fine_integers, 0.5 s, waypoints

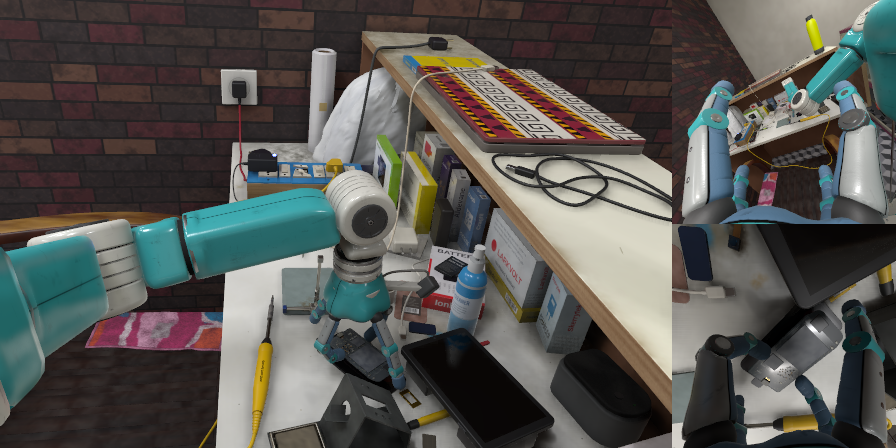R 388 -577 23, -2 -5 -100, -56 83 -3, 39, tips 0 -27 111, 80 0 120, 0 26 111, -82 0 119. L 339 61 345, 8 -99 -7, -95 -10 31, 126, tips 0 73 123, 73 0 123, 0 -73 123, -73 0 123. Camera -131 -443 528, 85 -16 -51, -14 -99 7
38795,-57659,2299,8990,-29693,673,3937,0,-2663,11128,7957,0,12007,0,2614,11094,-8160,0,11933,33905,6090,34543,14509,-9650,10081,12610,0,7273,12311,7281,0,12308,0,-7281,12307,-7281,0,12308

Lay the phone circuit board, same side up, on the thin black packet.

38601,-58008,1679,9299,-29765,617,2436,0,-2258,10914,7923,0,12025,0,2005,10839,-8152,0,11940,33913,6093,34536,14504,-9655,10087,12610,0,7274,12311,7282,0,12307,0,-7281,12307,-7282,0,12307
